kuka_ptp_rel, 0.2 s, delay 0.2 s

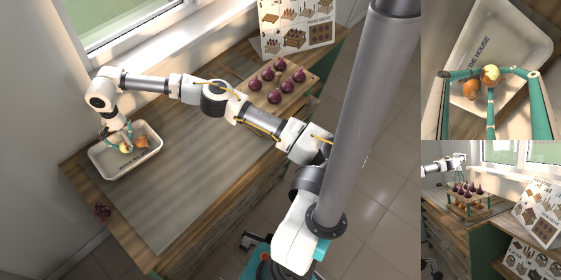R joints 104 4 -87 34 -91 95 -138, 756 2 44, 0 0 -100, 98 -22 0, 45, tips 0 -30 199, 25 14 199, -25 13 199. Torso joints 213. Base. Camera 136 308 969, 32 -46 -83, -83 -56 -1

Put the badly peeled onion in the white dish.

PTP_REL {A1 0.33, A2 -0.06, A3 0.07, A4 -0.24, A5 0.08, A6 0.32, A7 -0.16}
GRIP(52.9)
SET_thumb({thumb_x 0.0, thumb_y -4.5, thumb_z 0.1})
SET_index({index_x 3.5, index_y 2.0, index_z 0.1})
SET_middle({middle_x -3.6, middle_y 1.8, middle_z 0.1})
